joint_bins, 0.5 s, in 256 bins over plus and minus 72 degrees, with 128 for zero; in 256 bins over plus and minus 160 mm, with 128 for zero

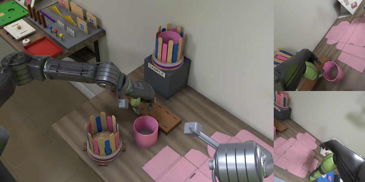R joints 91 66 -52 111 -101 99 -140, 453 -319 399, 0 0 -100, 100 0 0, 96, tips 15 -12 123, 21 106 124, 4 106 125, -13 107 122, -28 104 102. L joints 77 35 -78 96 56 -62 38, 568 76 183, 5 -2 -100, -89 45 -6, 8, tips 15 -30 124, 15 -63 125, 6 -44 74, -10 -40 66, -22 -39 60. Torso joints 427. Base. Camera 72 -393 1015, 48 49 -73, 71 -70 0

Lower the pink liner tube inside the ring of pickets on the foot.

128 128 128 128 128 128 128 255 128 128 128 128 128 128 128 128 128 128 128 128 128 128 128 121 114 127 97 146 146 84 22 128 128 128 128 128 128 128 128 128 128 128 128 128 128 128 128 128 128 128
